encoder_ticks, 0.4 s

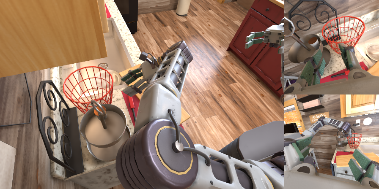R joints 42 21 -10 109 -61 87 -11, 462 -58 371, -28 96 -7, 89 23 -41, 112. L joints -30 125 32 116 -109 105 123, 519 489 248, 12 80 -59, 99 -14 1, 53. Torso joints 346. Camera 122 589 742, 55 -22 -81, -33 -94 4
2527,2287,1936,3292,1348,3035,1918,112,1707,3466,2412,3364,805,3242,3444,53,346

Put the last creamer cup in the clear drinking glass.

2525,2288,1936,3292,1348,3036,1917,112,1807,3538,2246,3306,898,3251,3511,53,347
